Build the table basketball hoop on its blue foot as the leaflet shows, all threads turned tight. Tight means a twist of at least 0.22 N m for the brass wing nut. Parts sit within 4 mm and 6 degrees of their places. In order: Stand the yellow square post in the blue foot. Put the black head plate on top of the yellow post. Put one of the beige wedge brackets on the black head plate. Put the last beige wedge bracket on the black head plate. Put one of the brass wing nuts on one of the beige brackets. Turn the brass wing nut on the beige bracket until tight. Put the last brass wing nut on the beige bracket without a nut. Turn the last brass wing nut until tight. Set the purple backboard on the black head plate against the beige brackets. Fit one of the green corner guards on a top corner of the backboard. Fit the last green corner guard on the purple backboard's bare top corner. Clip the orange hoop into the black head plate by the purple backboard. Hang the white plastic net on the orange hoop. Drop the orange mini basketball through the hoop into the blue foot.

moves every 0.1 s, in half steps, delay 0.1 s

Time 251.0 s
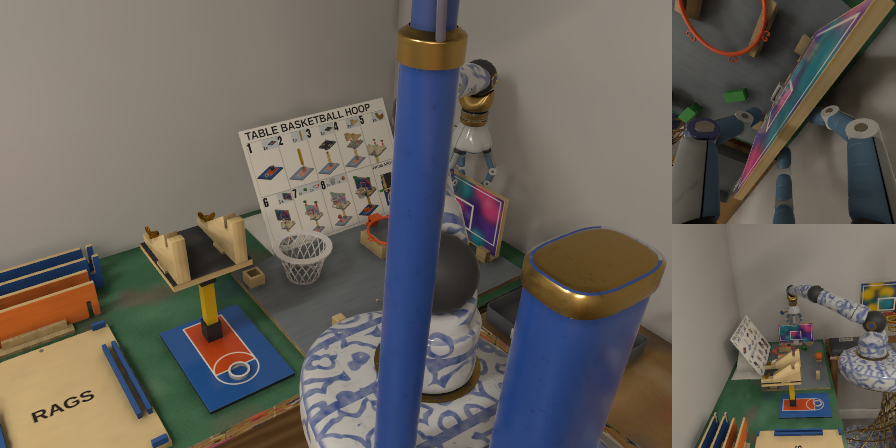C532 R577672575500600500583500556053t500467647i530517646m470517646e537601504

Rt500506500i496498500m504498500
Rt500505500i496497500m504498500
Rt500505500i496497500m504498500
Rt500505500i496497500m504498500
Rt500505500i496498500m504498500
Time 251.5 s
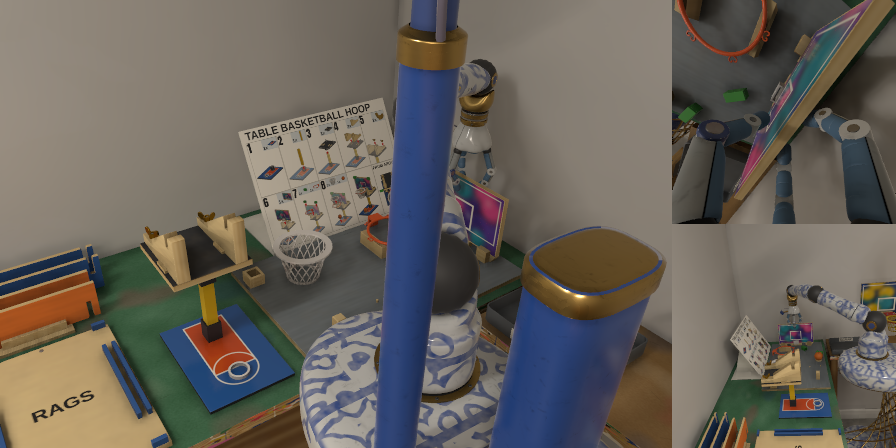C532 R577672575500600500583500556038t500475647i524514646m476514646e537601504

Rt500505500i496498500m504497500
Rt500505500i496498500m504497500
Rt500505500i496498500m504497500
Rt500505500i496498500m504498500
Rt500505500i496498500m504498500
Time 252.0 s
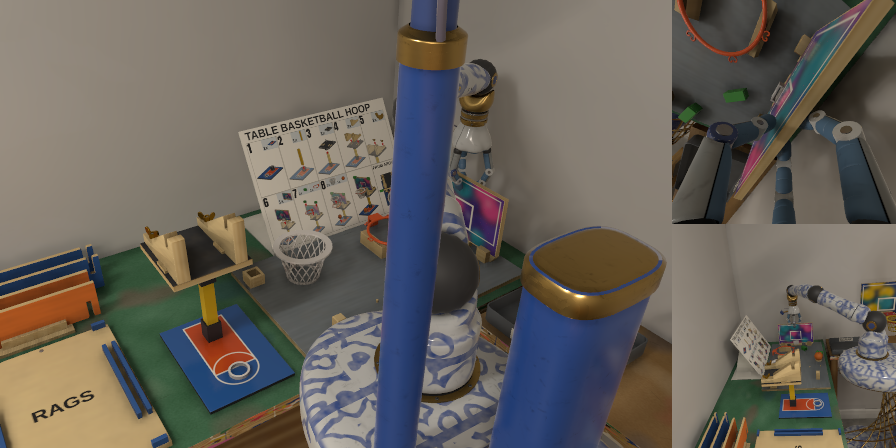C532 R577672575500600500583500556024t500483647i518511646m481511646e537601504

Rt500505500i496497500m504498500
Rt500501500i496497500m502499500
Rt500500499i496497500m499500500
Ri495496500
Ri495496499
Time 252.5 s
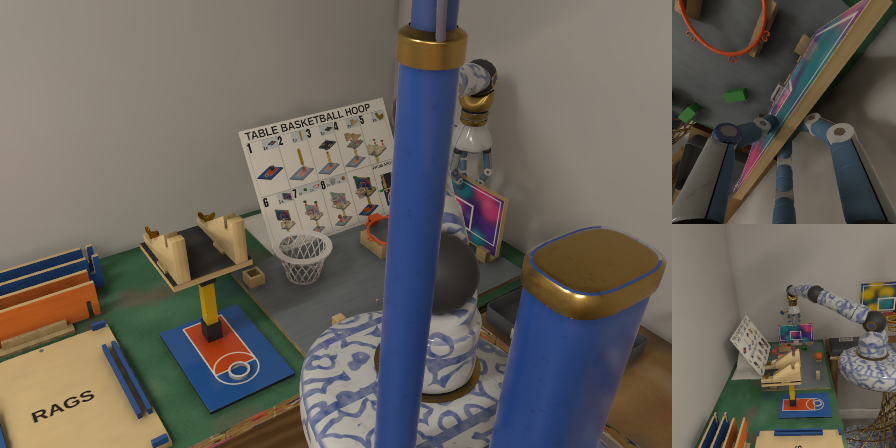C532 R577672575500600500583500556020t500484647i514509648m483510647e537601504

Ri498498499m501499500
Rt500514494i484490490m516490492
Rt500525485i472482477m529483479
Rt500532478i466478467m534480470
Ri475479474m525481477
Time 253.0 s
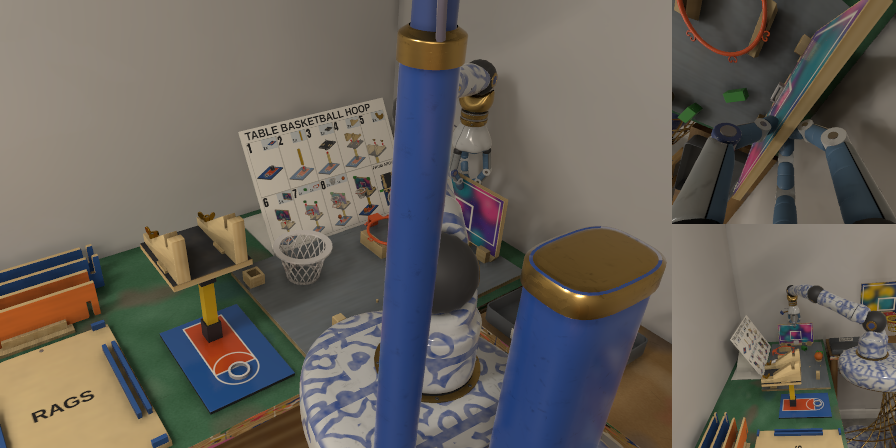C532 R577672575500600500583500556006t500486646i504507643m494508642e537601504

Rt500532478i476479475m526481475
Rt500531479i473479472
R500488500
R500478500
R500468500
R498460499
R500462500
